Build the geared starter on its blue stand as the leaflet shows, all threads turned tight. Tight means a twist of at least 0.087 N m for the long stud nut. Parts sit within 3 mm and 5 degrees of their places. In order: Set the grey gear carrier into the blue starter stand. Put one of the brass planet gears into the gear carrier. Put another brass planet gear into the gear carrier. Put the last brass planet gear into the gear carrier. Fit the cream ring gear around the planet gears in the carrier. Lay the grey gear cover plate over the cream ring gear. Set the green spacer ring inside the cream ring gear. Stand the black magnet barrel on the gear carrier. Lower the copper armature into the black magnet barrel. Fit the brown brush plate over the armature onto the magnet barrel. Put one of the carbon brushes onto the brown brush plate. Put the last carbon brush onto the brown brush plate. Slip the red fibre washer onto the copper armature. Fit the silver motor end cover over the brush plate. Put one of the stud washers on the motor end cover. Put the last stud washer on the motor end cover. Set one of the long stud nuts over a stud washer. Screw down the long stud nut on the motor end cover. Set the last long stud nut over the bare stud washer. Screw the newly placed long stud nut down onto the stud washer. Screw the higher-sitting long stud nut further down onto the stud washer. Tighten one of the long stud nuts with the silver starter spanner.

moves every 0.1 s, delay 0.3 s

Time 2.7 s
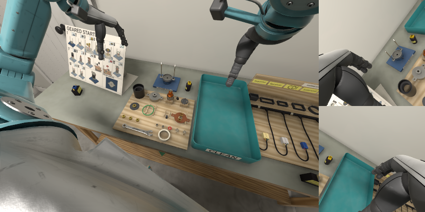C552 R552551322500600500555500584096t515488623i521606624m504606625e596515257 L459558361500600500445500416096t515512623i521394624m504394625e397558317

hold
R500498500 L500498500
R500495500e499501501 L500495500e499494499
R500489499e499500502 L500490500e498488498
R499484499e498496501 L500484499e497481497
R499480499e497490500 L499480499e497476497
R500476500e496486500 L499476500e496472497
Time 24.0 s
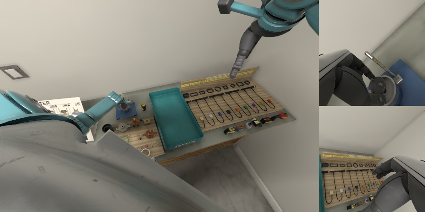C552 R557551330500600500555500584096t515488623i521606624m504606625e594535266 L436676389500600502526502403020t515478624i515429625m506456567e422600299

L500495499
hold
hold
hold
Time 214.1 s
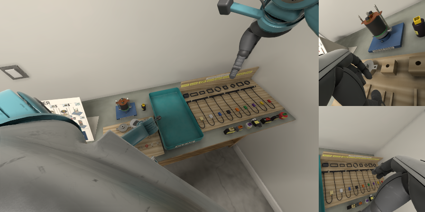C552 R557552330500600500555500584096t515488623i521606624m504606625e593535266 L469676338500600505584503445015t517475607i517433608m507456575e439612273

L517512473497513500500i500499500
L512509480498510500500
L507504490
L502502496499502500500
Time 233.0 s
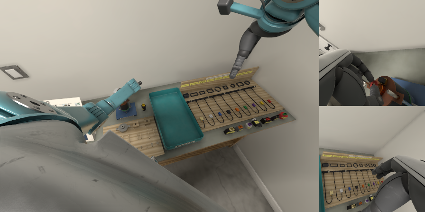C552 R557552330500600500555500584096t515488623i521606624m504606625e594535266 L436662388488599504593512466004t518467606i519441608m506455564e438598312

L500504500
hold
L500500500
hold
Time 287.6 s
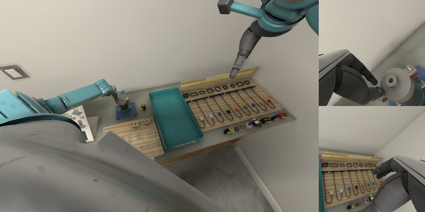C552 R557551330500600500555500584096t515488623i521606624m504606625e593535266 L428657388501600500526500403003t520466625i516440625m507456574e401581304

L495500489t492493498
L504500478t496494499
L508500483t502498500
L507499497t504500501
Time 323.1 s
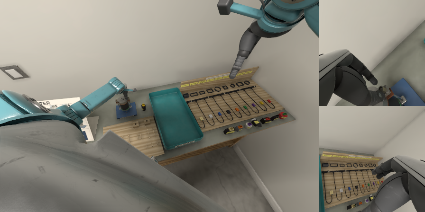C552 R557552330500600500555500584096t515488623i521606624m504606625e593535266 L443658394501600501523500403007t514470625i516440625m506457575e417593306

hold
Lt502501500
L500499498t501501501
L501495493t501501501
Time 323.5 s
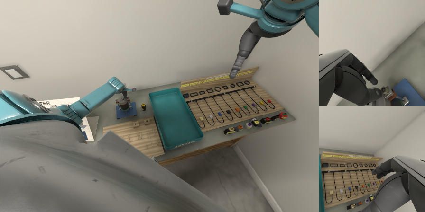C552 R557552330500600500555500584096t515488623i521606624m504606625e593535266 L443658395501600501523500403002t513466624i516440625m506457575e416593306

L503491491
L508488493
L509489496
hold
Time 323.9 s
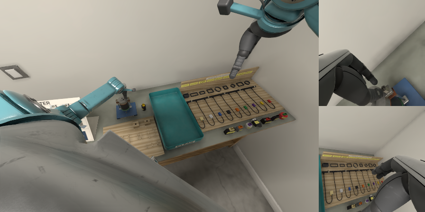C552 R557552330500600500555500584096t515488623i521606624m504606625e594535266 L443657393501600500523500403003t515467624i516440625m506457575e416593305

hold
hold
hold
L491500498
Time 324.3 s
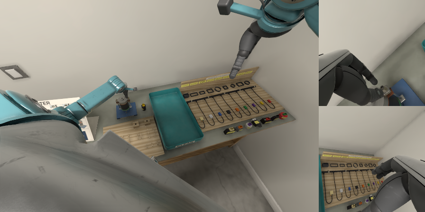C552 R557552330500600500555500584096t515488623i521606624m504606625e594535266 L446653391501600501523501403003t515467625i516440625m506457575e414593304

L480500496
L468500492e476488492
L463501490
L466500492
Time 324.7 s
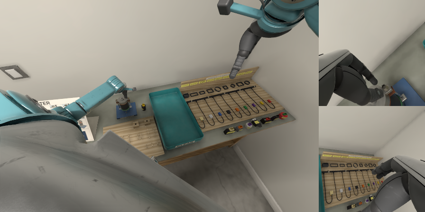C552 R557552330500600500555500584096t515488623i521606624m504606625e593535266 L443653391501600501523500403003t515467625i516440625m506457575e414593304

L476500494
L488500497
L496501499
L499500500
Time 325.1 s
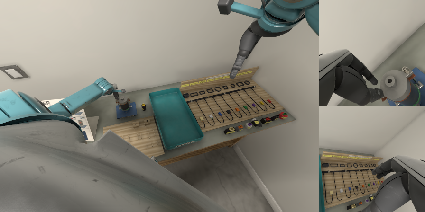C552 R557551330500600500555500584096t515488623i521606624m504606625e594535266 L430653388501600501523500403003t515467625i516440625m506457575e404588300

hold
hold
L494503498
L489505497
L491509495
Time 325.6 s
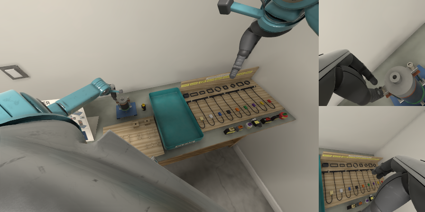C552 R557552330500600500555500584096t515488623i521606624m504606625e594535266 L428653387501600501523500403003t515467625i516440625m506457575e402586299

L498511494
L502509491
L504504492
L505502497
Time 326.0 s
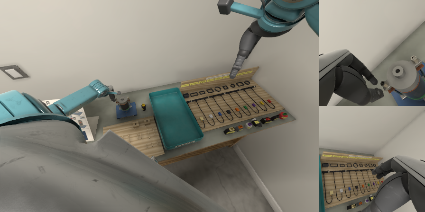C552 R557551330500600500555500584096t515488623i521606624m504606625e594535266 L425656385501600500523500403003t515467625i516440625m506457575e401586297

L505501503
L507500506
L509500506
L511500505i500498501
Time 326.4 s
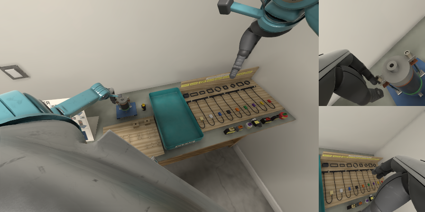C552 R557551330500600500555500584096t515488623i521606624m504606625e594535266 L426657383500600501523500403004t515467625i516440625m506457575e402588295

L514499503i500497501
L517499501i500496501
L519500502i500496501
L514501515
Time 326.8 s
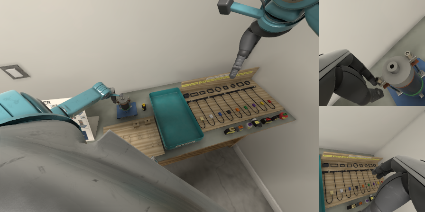C552 R557551330500600500555500584096t515488623i521606624m504606625e594535267 L427658385499600500524500403003t515467625i516442625m506457575e404589297

L509501526i500498500
L506501521
L502502507
L494500497t500497499i499500500
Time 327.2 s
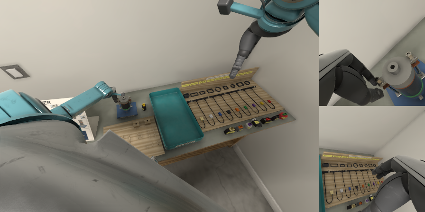C552 R557551330500600500555500584096t515488623i521606624m504606625e594535267 L428657387498600500525500403001t515467625i516444624m506457575e405589299

L491500495t500496499i500501500
L490500497t498496499i500502500
L491500501t498496499i500501500
L491500504t498495498
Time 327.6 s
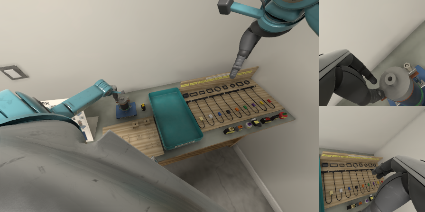C552 R557552330500600500555500584096t515488623i521606624m504606625e593535266 L428657389501600500523500403007t517469625i515438625m506457575e406589300

L492499502
L498499489t500496499
L505500477t500499500
L507501483t500502501
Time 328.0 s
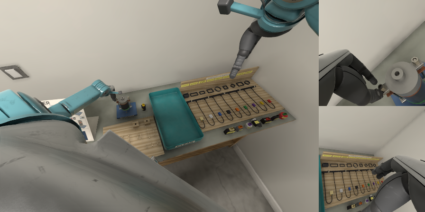C552 R557552330500600500555500584096t515488623i521606624m504606625e593535266 L425658389501600500523500403003t514467624i515439626m506457575e404588300

L506500497
L506500506
L507501506
L510500503
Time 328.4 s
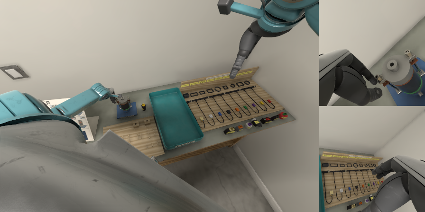C552 R557551330500600500555500584096t515488623i521606624m504606625e594535266 L426657384501600501523501403002t514465624i515439626m506457575e402588296

L513499501e503500504
L515499500
L517499502
L513500514
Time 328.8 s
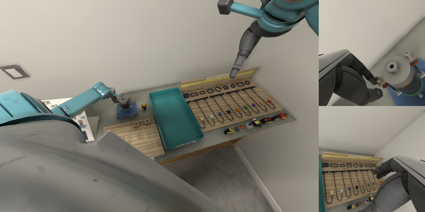C552 R557551330500600500555500584096t515488623i521606624m504606625e594535266 L427658385499600500524500403003t514466624i515439626m506457575e404589297

L508501525i501503499
L506501520
L504501507
L495500497i500498501
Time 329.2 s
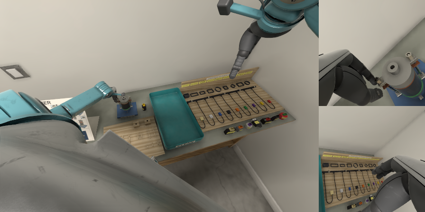C552 R557551330500600500555500584096t515488623i521606624m504606625e594535267 L428658387499600500525500403001t514466624i516443624m506457575e405589299

L491499495t501496499
L491500497t501496499
L492500501i499500500
L493501503
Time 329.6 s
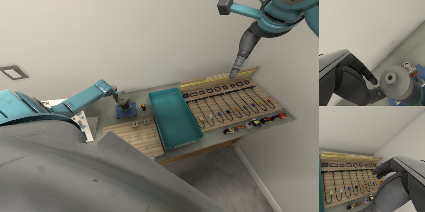C552 R557552330500600500555500584096t515488623i521606624m504606625e593535266 L428658389501600500523500403005t515469625i516440625m506457575e406589300

L493500502
L498500489
L504500476t500499500
L507500483t499501500
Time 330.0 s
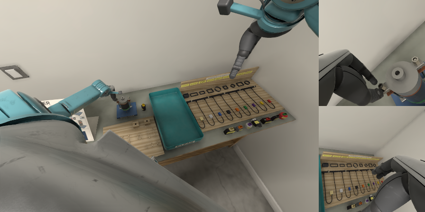C552 R557552330500600500555500584096t515488623i521606624m504606625e593535266 L425658389501600500523500403003t515467624i515440626m506457575e404588300

L507500498
L506500506
L506501505
L509500503i500499500
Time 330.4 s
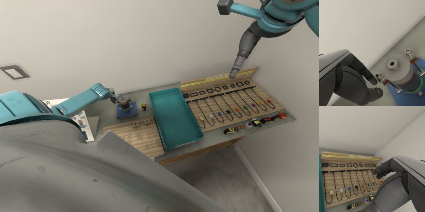C552 R557552330500600500555500584096t515488623i521606624m504606625e594535266 L426657384501600501523501403003t515466624i515440626m506457575e402588296

L512500501i500498500
L515500500
L516500502i500499500
L513500514
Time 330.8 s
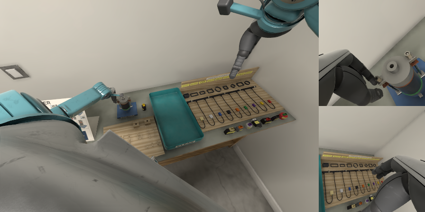C552 R557552330500600500555500584096t515488623i521606624m504606625e594535266 L428658385500600500524500403003t515467624i516440625m506457575e404589297

L508501525
L506500520
L504501507
L494500497t501498500i500499500
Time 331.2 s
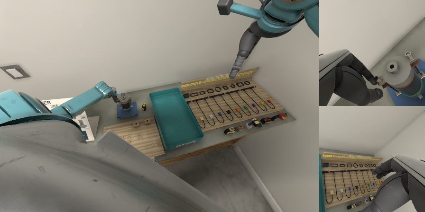C552 R557551330500600500555500584096t515488623i521606624m504606625e594535267 L428658387499600500525500403002t515467624i516443624m506457575e406589299

L491499495t501497500
L491500497
L492501500
L492501503t500498499
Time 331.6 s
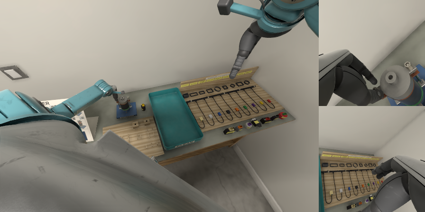C552 R557552330500600500555500584096t515488623i521606624m504606625e593535266 L428658389501600500523500403006t516469625i516439625m506457575e406589300

L492500504t499500500
hold
Lt500501500
L500500500
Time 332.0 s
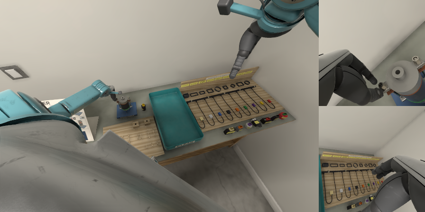C552 R557552330500600500555500584096t515488623i521606624m504606625e593535266 L425658389501600500523500403003t516466624i516439625m506457575e404588300

hold
hold
L503500486
L506500474
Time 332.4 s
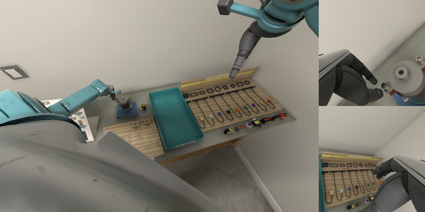C552 R557552330500600500555500584096t515488623i521606624m504606625e594535266 L424658390501600501523500403004t515467624i516439625m506457575e404587300

L508500482
L507500498
L507500506
L506501506
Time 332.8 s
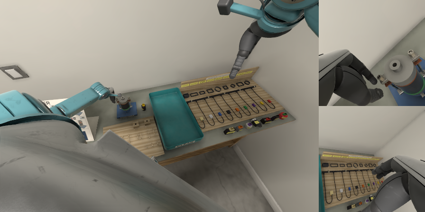C552 R557552330500600500555500584096t515488623i521606624m504606625e594535266 L426658383501600501523500403004t515467624i516439625m506457575e402588296

L508500503
L511499501i500499501
L514499499
L516500501
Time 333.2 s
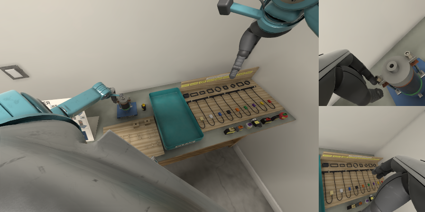C552 R557552330500600500555500584096t515488623i521606624m504606625e594535266 L427658385500600500524500403003t515467624i516440625m506457575e404589297

L512500514
L508501525500502498500i501503499
L506500520
L505500508e499496505
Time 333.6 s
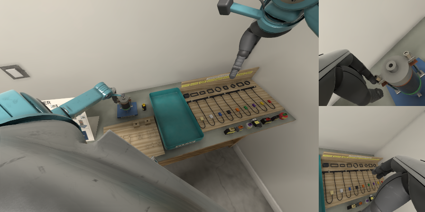C552 R557552330500600500555500584096t515488623i521606624m504606625e594535266 L429657385499600500525501403004t515467624i515438626m506457575e405590297

L495501497t500498500i499498501
L491499495
L491500497t499497500
L492500500
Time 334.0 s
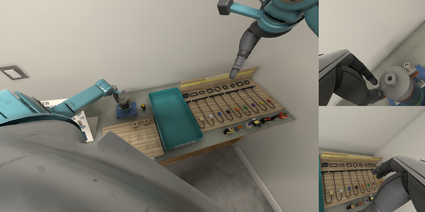C552 R557552330500600500555500584096t515488623i521606624m504606625e593535266 L428658389500600500523500403005t515469625i516441625m506457575e406589301

L493501502t500499500
L492499503
L495496498t500501500
L499493493
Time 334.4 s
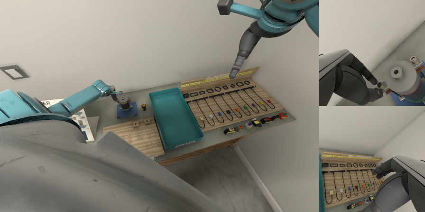C552 R557552330500600500555500584096t515488623i521606624m504606625e594535266 L426658389501600500523500403003t515466625i515439626m506457575e404588300

L506490492
L510488495
L508492497
hold
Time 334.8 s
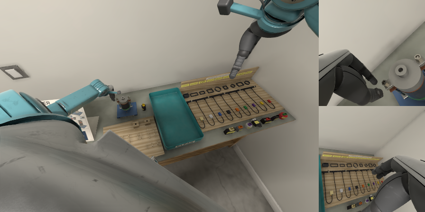C552 R557552330500600500555500584096t515488623i521606624m504606625e594535266 L424656388500600500523500403004t515467625i515439626m506457575e403586299

hold
hold
L497503503500502500500
L495506504500504500500
L497509501500504500500
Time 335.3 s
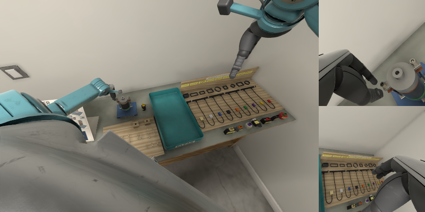C552 R557552330500600500555500584096t515488623i521606624m504606625e594535266 L427653386500600500523500403004t515467625i515439626m506457575e401586298

L500511497
L502509492
L503505491
L504501496
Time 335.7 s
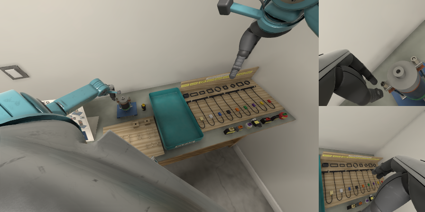C552 R557552330500600500555500584096t515488623i521606624m504606625e594535266 L426655387500600500519500402004t515467625i515439626m506457575e401585299

L505500503
L506500506i500501499
L509500506
L512500504
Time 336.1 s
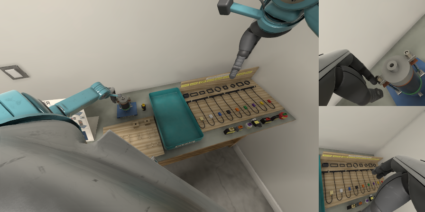C552 R557552330500600500555500584096t515488623i521606624m504606625e594535266 L427658385500600500519500402004t515467625i515439626m506457575e402587297

L515499502i500498500
L517499500
L519499501
L515501513
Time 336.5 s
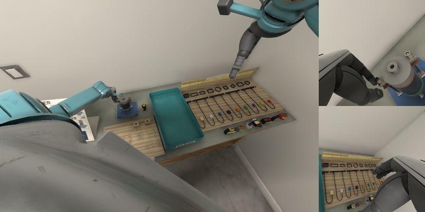C552 R557552330500600500555500584096t515488623i521606624m504606625e594535266 L428658386499600500520500402003t515467625i516441625m506457575e404588299

L510502525
L506502520
L505501508i499492503
L495500498t501496499i499498501
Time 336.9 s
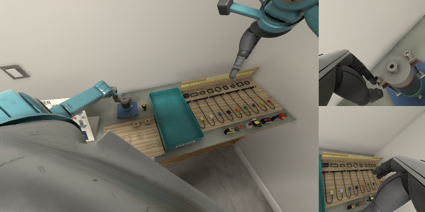C552 R557551330500600500555500584096t515488623i521606624m504606625e594535267 L429657387498600500520500402003t515467625i516442624m506457575e406589300

L492499496t501495499
L491500498t500495499i500501500
L491500501
L490500504t497495499
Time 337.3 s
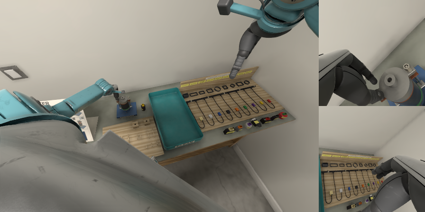C552 R557552330500600500555500584096t515488623i521606624m504606625e593535266 L429658391500600500519500402007t516470625i516438626m506457575e406588302

L491500503t498494498
L497499490t499493498
L503500477t500497499
L506500483t500501501
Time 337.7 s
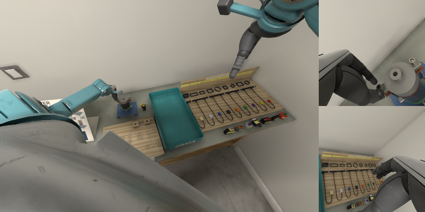C552 R557552330500600500555500584096t515488623i521606624m504606625e593535266 L426658391500600500519500402006t516470625i516439626m506457575e405587302

L506500497t500503501
L507500505
L508501506
L510500504
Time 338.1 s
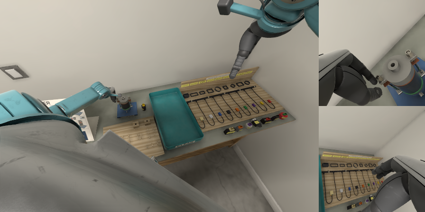C552 R557552330500600500555500584096t515488623i521606624m504606625e594535266 L427658385500600500519500402001t515464624i516439626m506457575e402587297

L513499501
L516499499
L517499501
L514501513
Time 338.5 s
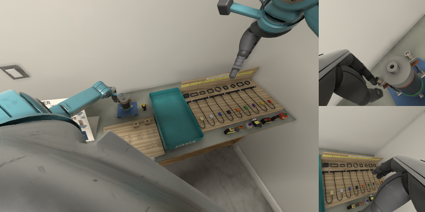C552 R557552330500600500555500584096t515488623i521606624m504606625e594535266 L428658386499600500519500402003t515466624i516440625m506457575e404588299

L509502525
L507501520i500499500
L505500507i499494501e499497505
L495500497i500498500
